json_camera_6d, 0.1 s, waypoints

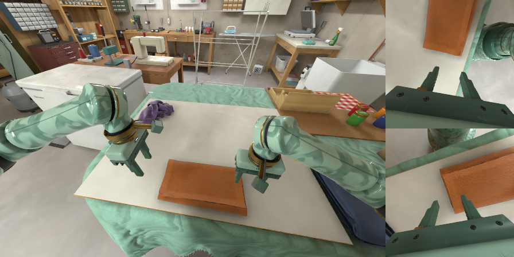R 175 166 423, -1 74 67, -98 -15 15, 53. L -150 107 404, 13 75 65, -14 66 -73, 51. Base. Head 8 42. Camera 1299, 0 -74 -67
{"right": {"position": [0.175, 0.166, 0.423], "rotation": [-0.210, 0.653, -0.728, -0.978, -0.147, 0.151], "gripper": 0.053}, "left": {"position": [-0.150, 0.107, 0.404], "rotation": [0.982, -0.005, -0.191, -0.139, 0.664, -0.734], "gripper": 0.051}, "base": [0.000, 0.000, 0.000], "head": [0.140, 0.732]}

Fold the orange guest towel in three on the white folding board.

{"right": {"position": [0.173, 0.167, 0.427], "rotation": [-0.140, 0.660, -0.738, -0.990, -0.100, 0.099], "gripper": 0.053}, "left": {"position": [-0.151, 0.105, 0.403], "rotation": [0.982, -0.004, -0.189, -0.139, 0.666, -0.733], "gripper": 0.051}, "base": [0.000, -0.001, 0.000], "head": [0.124, 0.728]}
